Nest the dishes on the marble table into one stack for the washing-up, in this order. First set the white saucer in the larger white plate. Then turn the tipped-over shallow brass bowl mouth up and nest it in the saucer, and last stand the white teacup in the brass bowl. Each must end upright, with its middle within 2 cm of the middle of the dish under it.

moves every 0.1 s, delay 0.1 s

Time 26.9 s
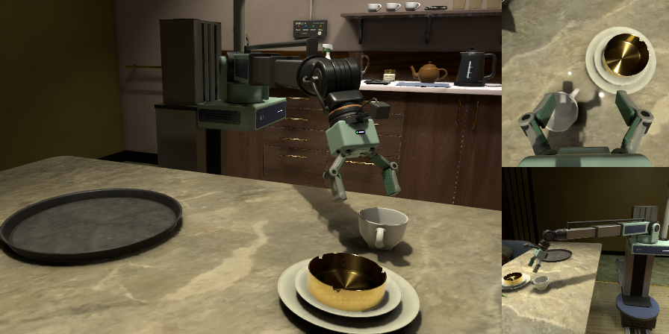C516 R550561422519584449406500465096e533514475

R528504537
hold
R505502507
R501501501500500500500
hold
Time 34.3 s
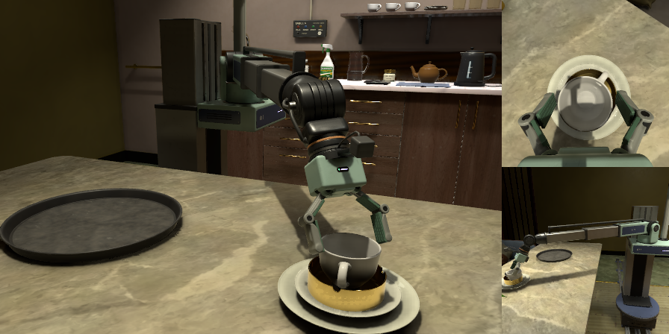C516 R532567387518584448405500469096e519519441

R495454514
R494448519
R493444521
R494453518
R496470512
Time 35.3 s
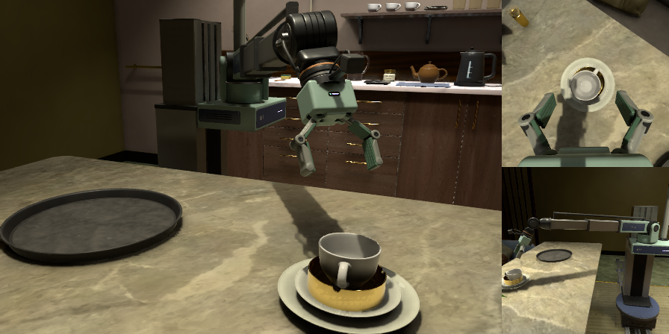C516 R530543395517584448405500469096e516498449

hold
hold
hold
hold
hold
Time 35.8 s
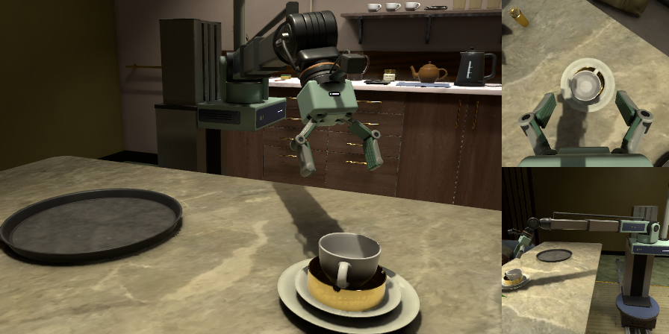C516 R530543395518584448405500469096e516498449

done
